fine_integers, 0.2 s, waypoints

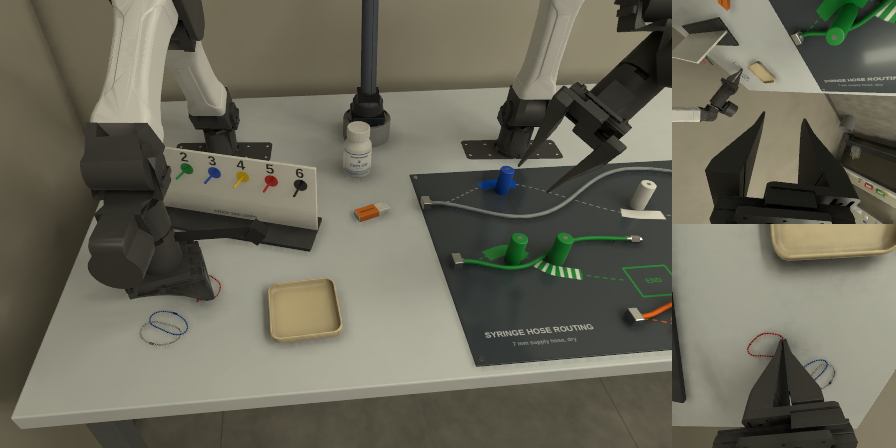R 445 -263 12, -1 4 -100, 96 28 0, 2. L 390 194 184, 32 -70 -64, 68 64 -36, 48. Camera 902 -90 566, -74 2 -67, 2 100 1
44475,-26274,1219,-18648,-24850,-370,194,38966,19449,18381,7800,22838,-8208,4769

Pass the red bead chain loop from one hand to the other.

43808,-26355,1824,-18980,-24489,-273,0,39718,17469,18375,8011,22084,-8387,2169
